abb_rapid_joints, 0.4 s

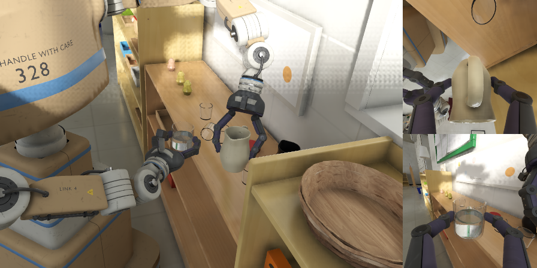R joints 51 9 -79 71 -20 30 128, 350 157 139, -12 99 -5, 99 12 0, 51, tips 0 -35 146, 0 33 146. L joints 107 30 -121 81 -36 30 -23, 500 152 152, 4 -53 -84, 100 9 0, 67, tips 0 44 146, 0 -39 147. Torso joints 345. Camera 734 -549 655, -36 77 -53, 89 45 4
T_ROB_R: MoveAbsJ [51.1,8.8,-79.1,70.8,-20.3,30.0,128.1], vmax, fine, tool0;
T_ROB_R: g_MoveTo 50.9;
T_ROB_R: Set_thumb [0.0,-34.9,145.6];
T_ROB_R: Set_index [0.0,32.6,146.2];
T_ROB_L: MoveAbsJ [107.2,30.3,-121.1,80.7,-36.4,30.3,-22.6], vmax, fine, tool0;
T_ROB_L: g_MoveTo 67.1;
T_ROB_L: Set_thumb [0.0,44.5,146.1];
T_ROB_L: Set_index [0.0,-39.2,146.5];
Set_torso [344.9];

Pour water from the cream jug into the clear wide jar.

T_ROB_R: MoveAbsJ [51.1,8.8,-79.1,70.9,-20.3,30.0,128.1], vmax, fine, tool0;
T_ROB_R: g_MoveTo 35.4;
T_ROB_R: Set_thumb [0.0,-9.9,138.6];
T_ROB_R: Set_index [0.0,-5.4,132.2];
T_ROB_L: MoveAbsJ [95.4,13.5,-124.3,52.6,-31.9,39.2,-27.3], vmax, fine, tool0;
T_ROB_L: g_MoveTo 52.4;
T_ROB_L: Set_thumb [0.0,15.2,140.3];
T_ROB_L: Set_index [0.0,1.6,133.6];
